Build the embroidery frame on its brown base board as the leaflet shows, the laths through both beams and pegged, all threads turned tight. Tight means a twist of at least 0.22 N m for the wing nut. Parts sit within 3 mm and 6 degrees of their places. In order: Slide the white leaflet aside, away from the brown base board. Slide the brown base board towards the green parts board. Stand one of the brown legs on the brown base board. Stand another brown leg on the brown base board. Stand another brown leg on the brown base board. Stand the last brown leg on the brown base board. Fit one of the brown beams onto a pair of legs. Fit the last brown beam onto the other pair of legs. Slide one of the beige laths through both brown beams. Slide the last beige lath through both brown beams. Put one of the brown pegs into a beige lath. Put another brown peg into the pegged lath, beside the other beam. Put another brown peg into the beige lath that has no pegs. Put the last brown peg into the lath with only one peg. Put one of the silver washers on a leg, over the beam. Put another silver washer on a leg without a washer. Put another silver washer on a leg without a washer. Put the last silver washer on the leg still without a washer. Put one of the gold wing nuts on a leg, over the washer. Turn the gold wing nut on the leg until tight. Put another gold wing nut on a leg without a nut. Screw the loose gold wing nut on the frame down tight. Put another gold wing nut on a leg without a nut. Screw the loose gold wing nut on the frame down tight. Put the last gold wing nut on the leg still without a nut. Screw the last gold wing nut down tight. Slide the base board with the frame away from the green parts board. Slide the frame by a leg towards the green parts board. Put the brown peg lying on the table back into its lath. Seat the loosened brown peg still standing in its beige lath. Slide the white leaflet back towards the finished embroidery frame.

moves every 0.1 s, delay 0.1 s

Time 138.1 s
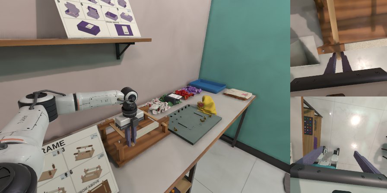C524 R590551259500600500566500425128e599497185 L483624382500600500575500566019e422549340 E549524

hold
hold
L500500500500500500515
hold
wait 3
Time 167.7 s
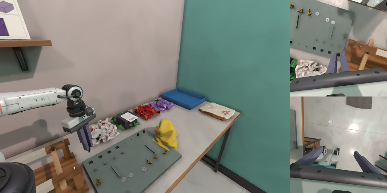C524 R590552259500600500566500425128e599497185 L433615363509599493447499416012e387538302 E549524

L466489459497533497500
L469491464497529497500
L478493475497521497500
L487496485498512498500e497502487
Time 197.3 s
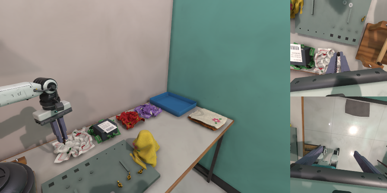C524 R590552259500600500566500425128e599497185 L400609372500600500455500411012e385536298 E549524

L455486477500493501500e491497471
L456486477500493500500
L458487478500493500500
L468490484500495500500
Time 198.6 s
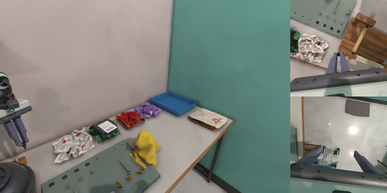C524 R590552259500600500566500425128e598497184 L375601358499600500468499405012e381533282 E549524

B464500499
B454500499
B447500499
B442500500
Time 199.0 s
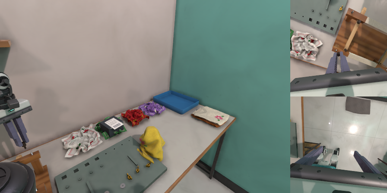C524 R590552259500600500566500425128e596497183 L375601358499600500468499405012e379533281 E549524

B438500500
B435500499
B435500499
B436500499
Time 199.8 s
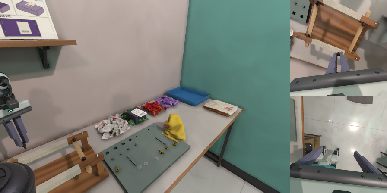C524 R590552259500600500566500425128e598497184 L375601359500600500468500405012e380533282 E549524

B468500500
B478500500
B489500500
hold
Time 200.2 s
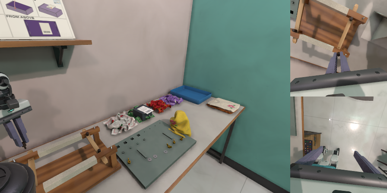C524 R590552259500600500566500425128e600498186 L375601359500600500468500405012e382533284 E549524

hold
hold
hold
hold
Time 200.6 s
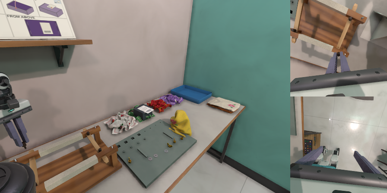C524 R590552259500600500566500425128e599497185 L375601358499600500468500405012e382533284 E549524

hold
hold
L500509500
L500517500
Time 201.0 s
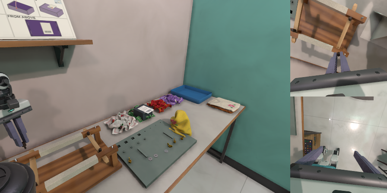C524 R590552259500600500566500425128e599497185 L375603358499600500469500405012e382533284 E549524

L501519500
L501516500500499500500
L500509500
L500503500
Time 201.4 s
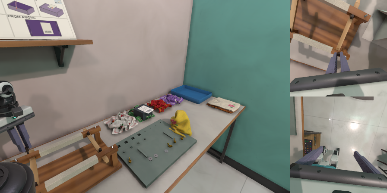C524 R590552259500600500566500425128e599497185 L375609358500600500469500405012e382535284 E549524

hold
hold
L500500500
L501502500
L502504500
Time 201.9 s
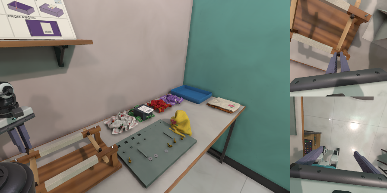C524 R590552259500600500566500425128e599497185 L375610358500600500469500405012e382535284 E549524

L503505500
L503505499
L503505499
L502505499
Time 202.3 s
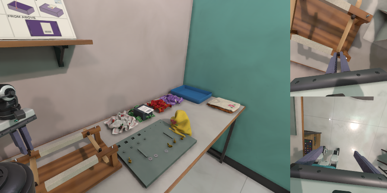C524 R590552259500600500566500425128e599497185 L376612358499600500469500405012e382536284 E549524

L502505499
L502505500
L501505500
L501505500
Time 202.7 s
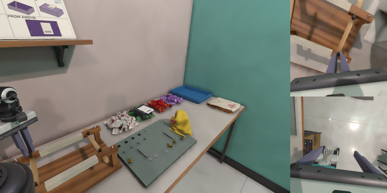C524 R590552259500600500566500425128e599497185 L377614358500600500469500405012e382536284 E549524

L500506500
L500506500
L500505500
L500505500
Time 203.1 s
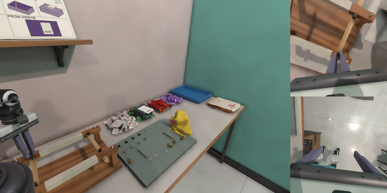C524 R590552259500600500566500425128e599497185 L377617358500600500469500405012e382537284 E549524

L500506500e499507499
L500506500e499507499
L500505500e500503501
L500505500e501499501
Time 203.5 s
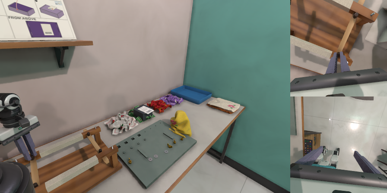C524 R590553259500600500566500425128e599498185 L377620358500600500469500405012e381539284 E549524

hold
L500501500
hold
hold
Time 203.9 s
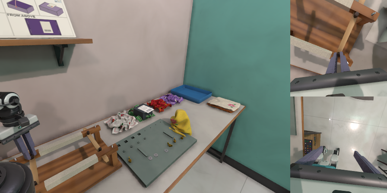C524 R590551259500600500566500425128e599497186 L377619358500600500469500405012e382537285 E549524

L500501500500500500512
hold
hold
hold
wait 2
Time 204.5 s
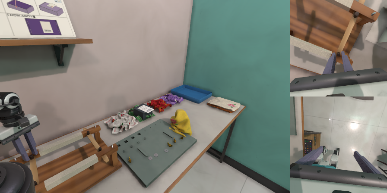C524 R590551259500600500566500425128e599497185 L377619358500600500469500405024e382537284 E549524

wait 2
L500492500500500500511
L503484501
L516479506500499500500
L531480512500497500500
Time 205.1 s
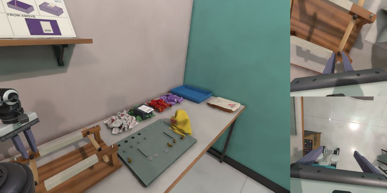C524 R590551259500600500566500425128e599497186 L379614359500600500470500405035e382536284 E549524

L542487517500495500500e504497517
L548495519500494500500e506500524
L550500520500494500500e507503526
L550503520500495500500
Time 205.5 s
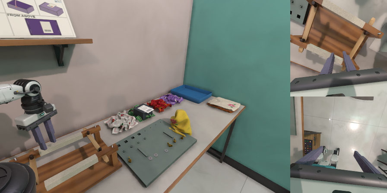C524 R590551259500600500566500425128e599497185 L398610366499600500477500403035e384534291 E549524

L550505520500495499500
L550506519500494499500
L550505520500494500500
L549504520500495500500e518512533
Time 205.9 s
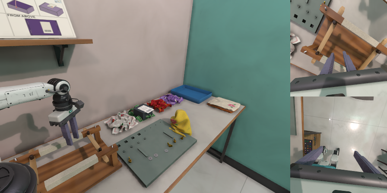C524 R590551259500600500566500425128e599497185 L423612376499600499487499401035e391536309 E549524

L550504519501495499500
L550505519501494500500
L550505519500494500500
L550505518500495500500
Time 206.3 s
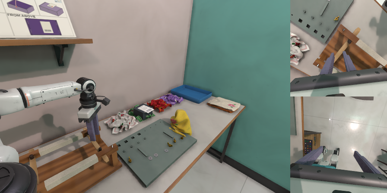C524 R590551259500600500566500425128e599497186 L442614383499600499494499400035e398540320 E549524

L550505516501495500500
L551505513501494499500
L552505510501494500500
L553505507501495500500
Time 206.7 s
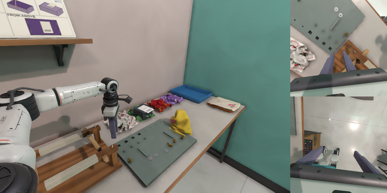C524 R590551259500600500566500425128e599497185 L465616390500600499503499400035e412546334 E549524

L554505503501495499500
L553504500500495500500
L552505495500495500500e538505515
L552507492501495500500
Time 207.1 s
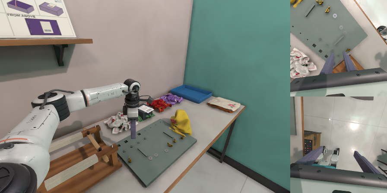C524 R590551259500600500566500425128e599497185 L491619390499600499512499401035e433551344 E549524

L551512491501495499500
L547519491500495499500
L537528493500496500500
L526534495501497500500
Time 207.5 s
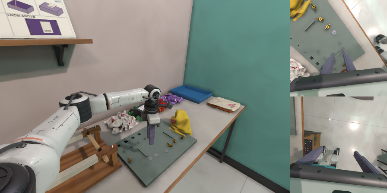C524 R590551259500600500566500425128e599497185 L512627387499600499520499402035e449555347 E549524

L513528497
L504517499
L500507500
hold
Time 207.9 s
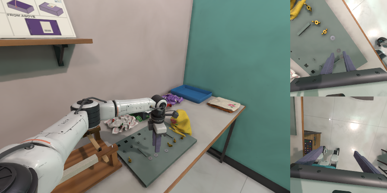C524 R590551259500600500566500425128e599497185 L515636386499600500521500402035e452559347 E549524

hold
hold
hold
L501506500
L501513500
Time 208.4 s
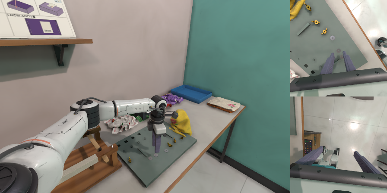C524 R590551259500600500566500425128e599497185 L515636386499600500521500402035e452559347 E549524

L501519500
L501521500
L501519500500500499500
L501514500
